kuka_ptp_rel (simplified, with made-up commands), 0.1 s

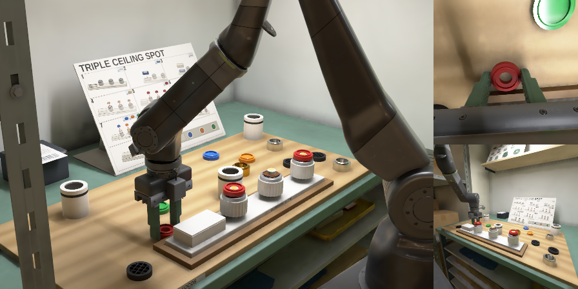R joints -35 41 95 0 44 30, 471 213 29, 0 0 -100, 9 -100 0, 43. Torso joints 469. Base. Camera -293 792 574, 68 -64 -36, -68 -73 1

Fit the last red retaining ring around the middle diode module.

PTP_REL {A1 -0.01, A2 -1.18, A3 -0.20, A4 0.00, A5 1.37, A6 0.01}
GRIP(33.1)
